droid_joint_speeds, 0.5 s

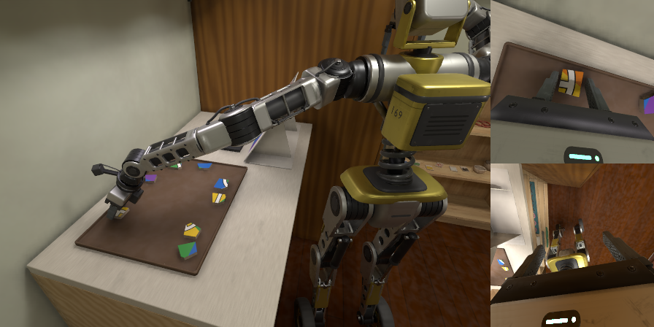R joints 110 34 -65 110 -60 116 -93, 321 -118 1258, 0 0 -100, 0 -100 0, 110. L joints 111 123 -129 39 -74 36 -11, -41 853 888, 14 51 -85, 97 -26 0, 52. Torso joints 484. Base. Camera -667 501 1441, 84 -5 -54, -6 -100 0

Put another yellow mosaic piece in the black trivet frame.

[0.00, 0.00, 0.00, 0.00, 0.00, 0.00, 0.00, 0.00, -0.04, 0.00, 0.02, 0.03, 0.00, 0.00, 0.02, 0.73, 0.000, 0.000, 0.000, 0.000]
